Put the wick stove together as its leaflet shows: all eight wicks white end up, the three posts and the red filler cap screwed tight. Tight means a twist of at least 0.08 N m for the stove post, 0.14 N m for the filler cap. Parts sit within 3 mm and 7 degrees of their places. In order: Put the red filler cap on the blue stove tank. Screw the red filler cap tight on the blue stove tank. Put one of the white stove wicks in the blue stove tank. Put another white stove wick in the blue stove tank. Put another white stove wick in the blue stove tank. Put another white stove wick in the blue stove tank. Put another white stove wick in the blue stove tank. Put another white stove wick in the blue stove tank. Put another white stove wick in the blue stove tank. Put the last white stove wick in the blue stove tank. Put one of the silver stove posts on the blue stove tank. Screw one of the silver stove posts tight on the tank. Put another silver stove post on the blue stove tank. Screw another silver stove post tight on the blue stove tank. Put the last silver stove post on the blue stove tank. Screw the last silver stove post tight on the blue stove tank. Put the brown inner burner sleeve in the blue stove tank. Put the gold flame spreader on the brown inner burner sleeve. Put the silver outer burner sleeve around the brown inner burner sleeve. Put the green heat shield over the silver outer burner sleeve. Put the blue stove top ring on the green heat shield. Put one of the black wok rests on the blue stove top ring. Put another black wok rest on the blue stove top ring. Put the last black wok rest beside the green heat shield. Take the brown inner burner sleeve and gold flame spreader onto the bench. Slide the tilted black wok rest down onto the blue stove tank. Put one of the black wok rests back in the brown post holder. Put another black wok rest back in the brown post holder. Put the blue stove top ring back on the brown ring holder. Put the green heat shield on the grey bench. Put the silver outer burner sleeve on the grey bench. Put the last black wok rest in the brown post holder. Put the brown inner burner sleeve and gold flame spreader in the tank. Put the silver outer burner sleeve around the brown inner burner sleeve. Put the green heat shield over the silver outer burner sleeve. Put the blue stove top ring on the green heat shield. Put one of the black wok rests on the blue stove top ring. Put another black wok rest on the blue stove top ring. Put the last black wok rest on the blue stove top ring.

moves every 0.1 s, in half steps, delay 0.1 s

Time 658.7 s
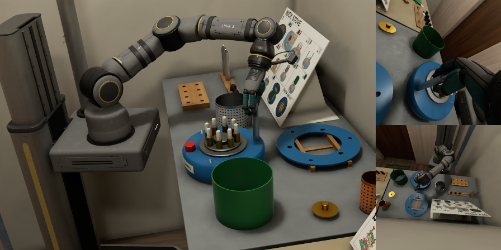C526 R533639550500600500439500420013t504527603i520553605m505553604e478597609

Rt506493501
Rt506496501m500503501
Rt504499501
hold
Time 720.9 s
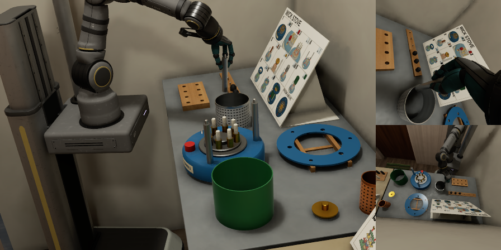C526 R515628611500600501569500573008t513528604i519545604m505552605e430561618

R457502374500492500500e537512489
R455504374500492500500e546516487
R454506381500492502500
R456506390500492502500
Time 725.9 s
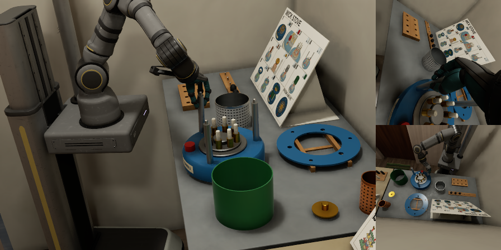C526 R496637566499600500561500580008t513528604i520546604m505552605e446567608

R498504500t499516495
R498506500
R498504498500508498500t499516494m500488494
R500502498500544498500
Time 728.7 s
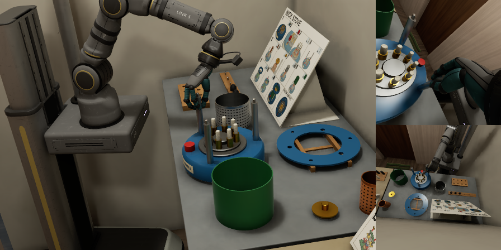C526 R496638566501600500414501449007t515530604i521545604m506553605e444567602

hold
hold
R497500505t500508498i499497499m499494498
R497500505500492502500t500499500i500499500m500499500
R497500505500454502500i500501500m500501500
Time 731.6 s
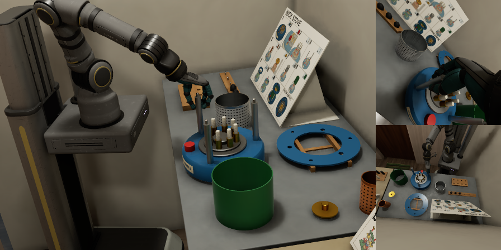C526 R495638566500600500599500517014t513524605i520550606m506552606e403564587

R500500500500592500500m499495498e507474588
R500500500500604500500t501512496i499495498m500495498
R502502500500598500500t501513496i499494498m500494497
R502502500502596502500t502515495i498492497m500492496
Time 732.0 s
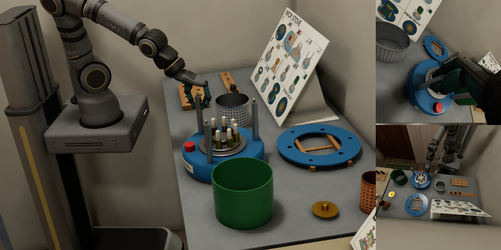C526 R495638566500600500594500467011t513527604i520550605m505551605e404560600

R502502502502600502500t502516494i498491497m500491496
R502500500500606500500t502517494
R502500500498614500500
R502500500498622500500
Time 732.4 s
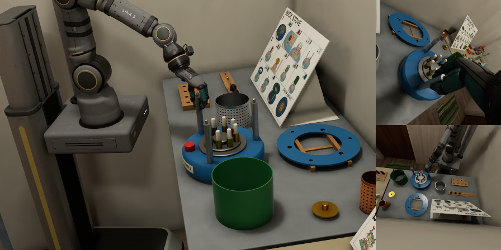C526 R495638566499600501558501419010t512527604i520550605m506551605e410558609

R502500500500630500500
R500500500500632500500
R500500500500632500500
R500500502500632502500
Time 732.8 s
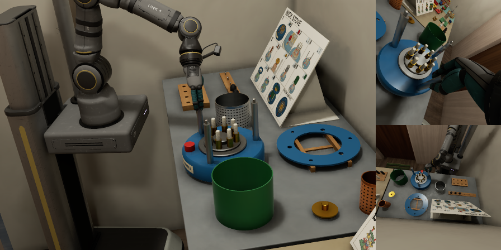C526 R495638566501600501484501401010t512527604i520549605m506551605e424559609

R500500502500632502500
R500500502500628502500
R500500502500592502500
R500500502500548502500
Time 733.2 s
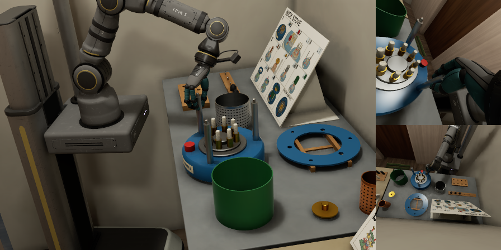C526 R495638566500600500419500441010t512527604i520549605m506551605e442565605

hold
hold
Rt502515495i499492497m499492497
Rt502513496i499493498m499493497
Rt501505499i499498499m500497499
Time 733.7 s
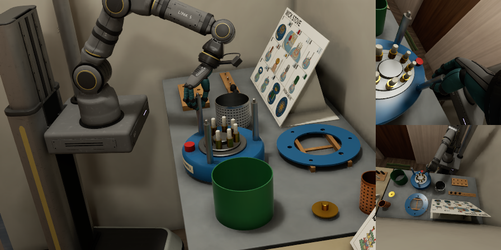C526 R495638566500600500412500452010t512527604i520549605m506551605e446568604

R500500502502494500500t500499500i499500500m501500500
R500500502502458500500i499501500m500501500
R502500500500416498500t500498500i500502500m500502500
R502500500500384498500t500498500i500502500m500503500
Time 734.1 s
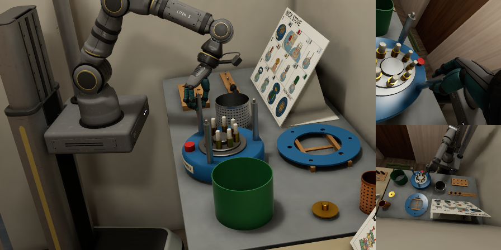C526 R495638566500600501419500441014t513525604i520552606m506552605e445567605

R500498500500372498500t500496500i500505500m500505500
R500498500500368500500t500497500m500505500
R500498500500368500500m500503500
R500500500500370500500
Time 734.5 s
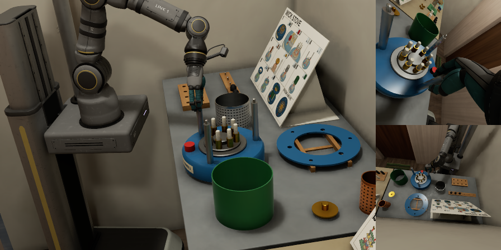C526 R495638566500600501484501401022t513522604i520556606m506557605e429560608

R500500500500372498500
R500500500500374498500
R500498498500378498500e432502485
R501496496500386498500e445506460
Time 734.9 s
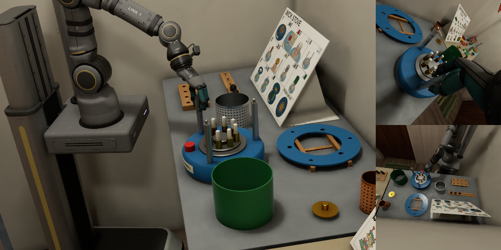C526 R495639567499600500559501419022t513522604i520557606m506557605e412558610

R501496496502396498500
R501498496502400498500
R502498498500396500500e462530389
R502498498500390500500t500502500i500497500m500498500
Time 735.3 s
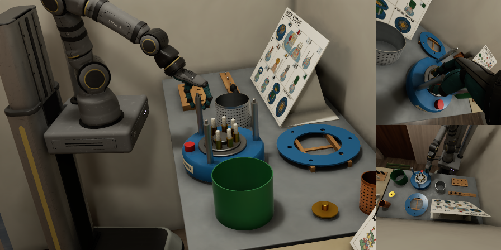C526 R495638566500600500596500471022t513522604i520557606m506557605e404560601

R502504498500414500500t500506500i500494500m500495500
R502506498502452500500i500494500m500495500
R500504500500484500500t500505500i500494500m500494500
Rt500499500i500494500m500494500
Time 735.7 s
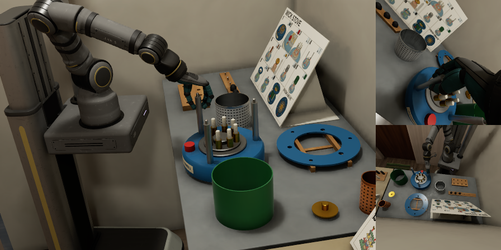C526 R495638566500600501599499516014t513525605i520552606m506553605e399567582

Ri500493500m500494500
Rt501507498i499496498m499497498
Rt502516496i499494497m499495497
R500500500500502500500t502523492i498492495m499493495
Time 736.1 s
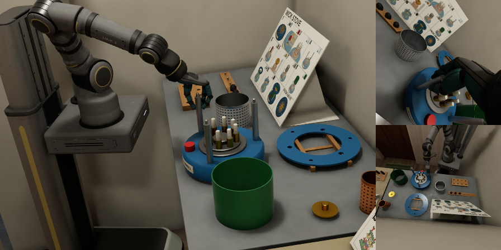C526 R495638566500600500599499517012t512525605i520549606m506550606e399567581

R502498500500534500500t502521493
R502496500500576500500i498490496m499491496e520456600
R502498500500604502500e531452626
R502500500500608502500
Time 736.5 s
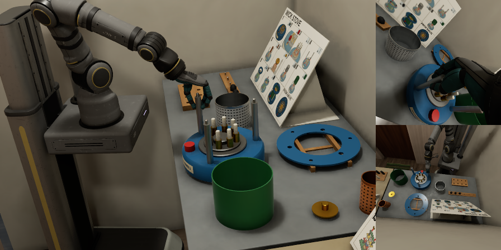C526 R495638566500600500600500490010t512527605i521549605m505551605e400564588

R502502500500604500500
R502502500500604500500
R502500500500604500500
R502500500500612500500
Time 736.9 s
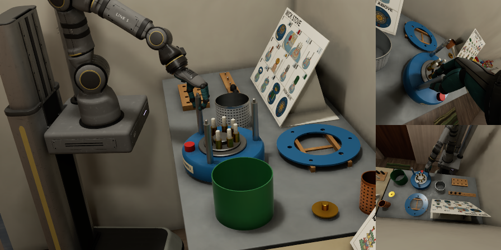C526 R495638566500600500574501433009t512528604i521549605m504551605e407559607

R502500500500620500500
R502500500500628500500
R502500498500632500500
R500500500500632500500
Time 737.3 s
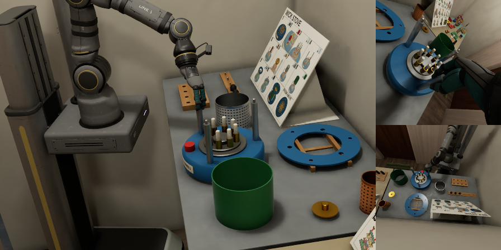C526 R495638566500600501510501401009t512528604i521549605m504550605e418559609

R500500500498632500500
R500500500500632500500e607538497
R500500500500630502500
R500500502500602502500
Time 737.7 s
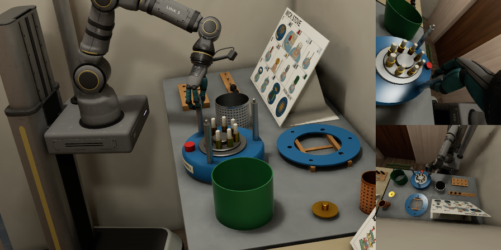C526 R495638566501600500435501424009t512528604i521549605m504550605e437563608

R500500502500558502500
hold
hold
Rt503518493
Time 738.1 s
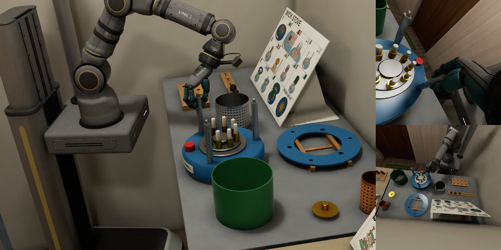C526 R495638566500600500412500452009t512528604i521549605m504550605e447568607

Rt501509497i498495498m500496498
R500500500500490500500t500499500i499500500m500501500
R500500500500452500500i500501500
R500500500500410498500t500498500i500501500m500502500
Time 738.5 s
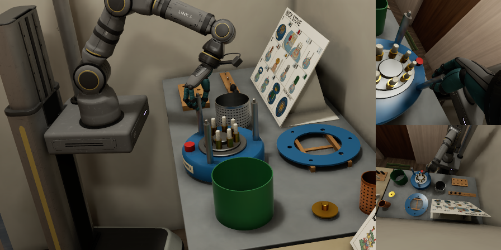C526 R495638566500600500413500450011t512527605i521550606m504552605e447568607

R500500500502380498500t500498500i500502500m500502500
R500498500500370500500t500497500i500503500m500503500
R500498500500368500500t500496500i500507500m500505500
R500498500500368500500i499505500m501503500
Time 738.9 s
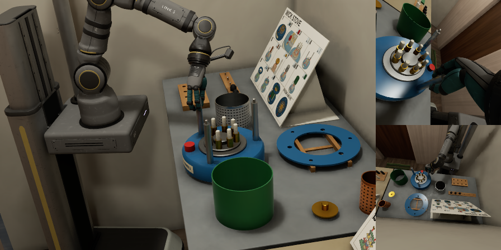C526 R495639566500600501466501406017t512524605i521553606m504554605e434562609

R500500500500370498500m501502500
R500500500500372498500
R500500500500376498500
R500498498500382498500
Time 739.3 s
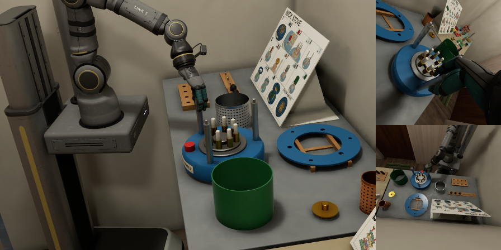C526 R495639567500600500544501410023t512521605i520557606m505557605e415558609

R500498498500388498500e446506462
R501496496500396498500
R501496496500398500500
R501496496500392500500e454540372
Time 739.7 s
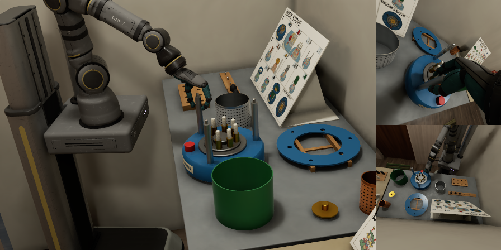C526 R495638567500600500590500457023t512521605i520557606m505557605e405559604

R502500498502388500500t500504500i500496500m500497500
R500508498502416500500t500506500i500494500m500495500
Ri500494500m500495500
Rt500505500i500493500m500495500
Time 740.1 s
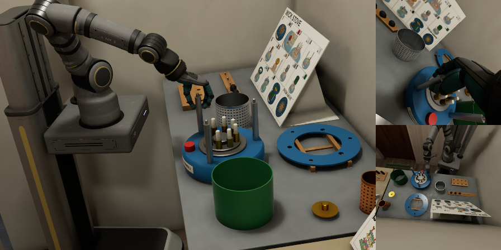C526 R495638566501600501599499515016t512525605i520554606m505554605e398568581

R502500502500498500500t500499500i500493500m500495500
Rt501501499i500498499m500499499
R502500500t501509497i499496498m500497498
Rt502518495i498494497m500495497
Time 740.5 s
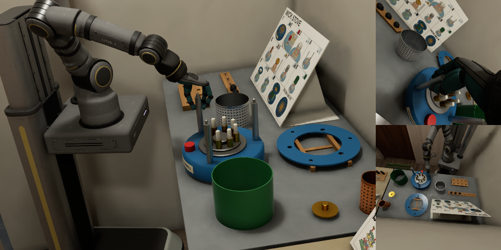C526 R495639566501600501599499517013t512524605i520549606m505551605e398569579

R500498500500508500500t503522493i498491497m500492497
R502496500500544500500t503520493
R502496500500586502500i498490496m499491496e528442623
R502498500498610502500e540442641
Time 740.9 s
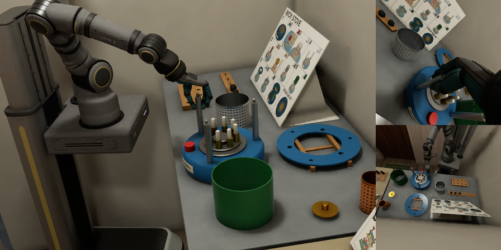C526 R495638566501600501600499503010t512527604i520550606m506551605e398567581

R502500502500612502500
R502500500500608500500
R502500500502608500500
R502500500500612500500
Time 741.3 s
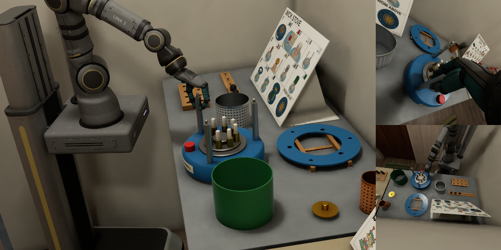C526 R495639566500600501580501440010t512528604i520550605m505550605e405559604

R502500500500618500500
R502500500498626500500
R502498500498630500500
R502498500498632500500
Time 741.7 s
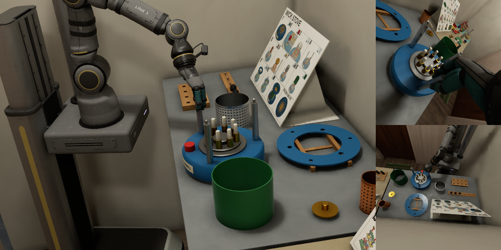C526 R495639566500600501520501402010t512528604i520550605m504550605e416558609

R500498500500632502500
R500498500500634502500e613536504
R500498500500634502500
R500498502500622502500
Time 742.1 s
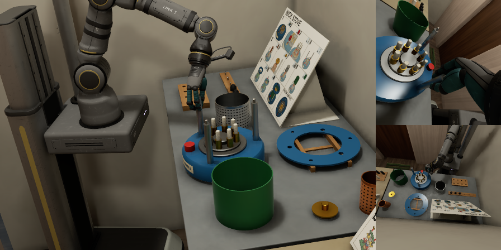C526 R495639566500600501443501418010t512527604i520550605m504550605e435562609

R500498502500582502500
hold
R500498502500510500500
hold
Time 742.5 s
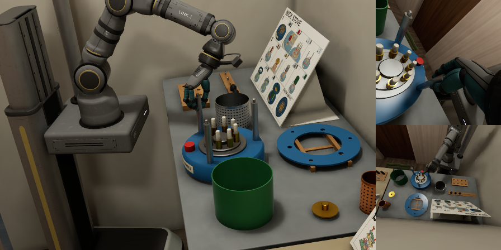C526 R495639566500600500412500452010t512528604i520550605m504550605e447568608

Rt501518493
Rt501513496i499493498m500494498
Rt500504499i500498499m500498499
R500498500502488500500t500499500i500501500m500501500
R500500500500450500500t500498500m500501500
R500500500500408500500t500498500i499502500m500502500
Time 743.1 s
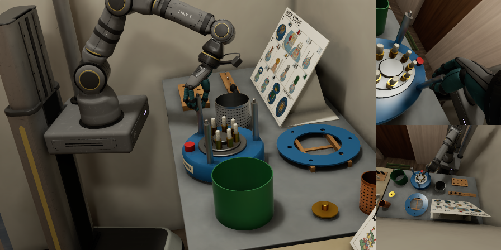C526 R495639566500600501414500449012t513526605i520552606m504552605e447568608

R500498500500380500500t500498500i500502500m500502500
R500498500500370500500t500496500i500506500m500505500
R500498500500370498500i500505500
R500500500500370498500i500503500m501503500
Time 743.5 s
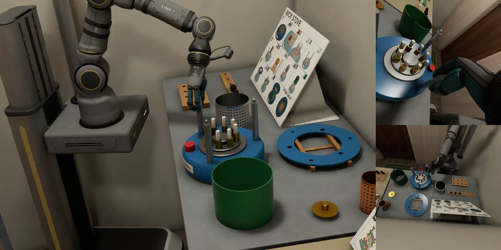C526 R495639566500600500468500405019t513523605i520555606m504555605e434562610

R500498500500370498500
R500500500500372500500
R500498500500374500500
R500498498500380500500e431504473
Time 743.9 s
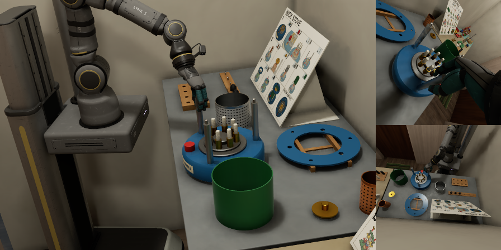C526 R495639567499600500546501411023t512522604i520557606m505557605e415558608

R501498496502386498500
R501496496502392498500
R501496494502392498500e447532386
R501496496500384498500
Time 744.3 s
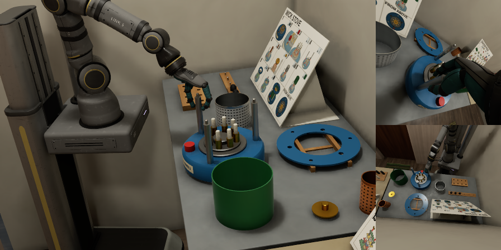C526 R495638567500600500592500461023t512522604i520557606m505557605e404560602

R502504498502394500500t500506500i500494500m500495500
R502508500500430502500
R502506500500468502500i500493500m500495500
Rt500500499i500493500m500495500
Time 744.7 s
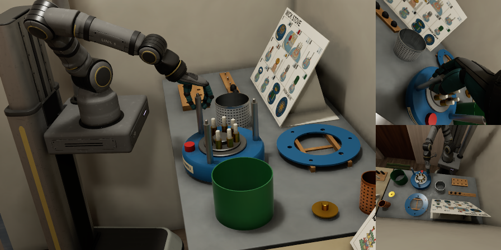C526 R495639566500600501599500516015t513525605i520552606m505553605e397570578

Rt500499500i500493500m500495500
Rt500503499i500497499m500499499
R500500500t501512497i499496498m500497498
Rt502519494i498493496m499494496
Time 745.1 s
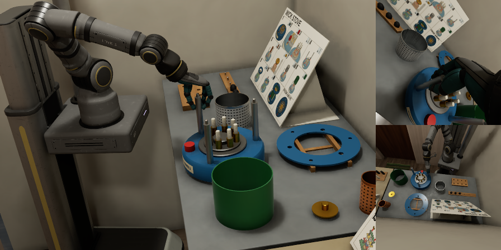C526 R495639566500600500598500517012t512524605i521549606m506551605e397570576

R500498500500520500500t502521493i498491496m499492496
R502496500500562500500
R502496500500600500500e534432640
R502498500500614500500t503518493i497490496m500492496
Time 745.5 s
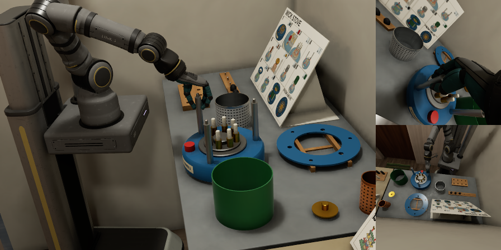C526 R495638566500600500600500497009t512527604i521549605m505550605e397567582

R502500500500610500500
R502502500500606500500
R502502500500608500500
R502500500500614500500
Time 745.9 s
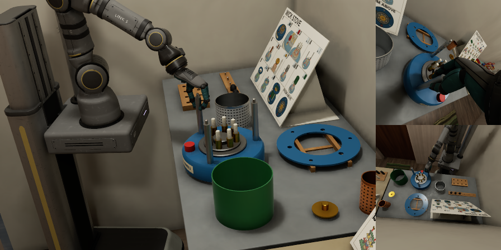C526 R495639566500600500576500435009t512527604i520549605m505551605e406559605

R502500500500622500500
R502500500500628500500
R500500500500632500500
R500500500500632500500
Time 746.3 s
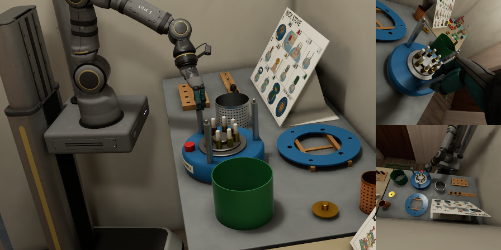C526 R495639566500600501512501401009t512527604i520549605m505551605e418558609

R500500500500632500500e614530508
R500500500500632502500
R500500500500632502500
R500500502500606502500
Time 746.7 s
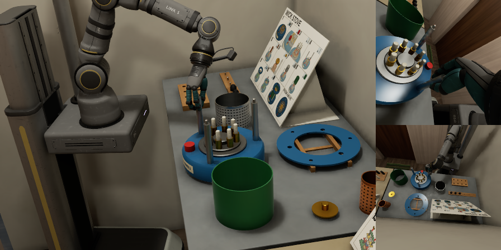C526 R495639566500600500436501423010t513527604i520549605m505551605e437563610

R500500502500562500500
R500500502500524500500
hold
hold
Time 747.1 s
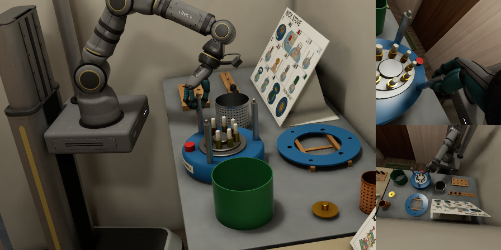C526 R495639566500600500412500453010t513528604i520549605m505551605e448568609

hold
R500500502500496500500t501509497i499495498m500495498
R500500502500488500500t500501500i500499500m500499500
R500500500502452500500t500499500i500501500m500501500
R500498500502410498500t500498500i500501500m500502500
